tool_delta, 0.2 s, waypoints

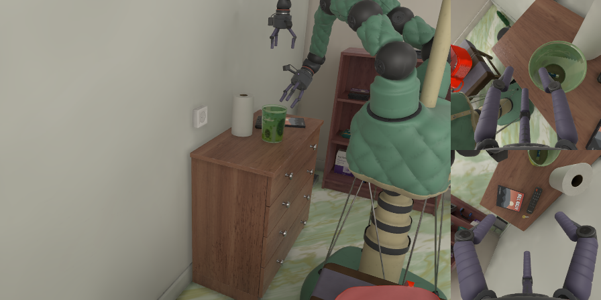R 263 232 1802, 0 100 0, -73 0 -69, 102. L 285 432 1596, -54 71 -46, -67 -3 74, 51. Camera 627, 1 39 92, 100 -3 0

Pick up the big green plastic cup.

R500500500500500500500 L498500504
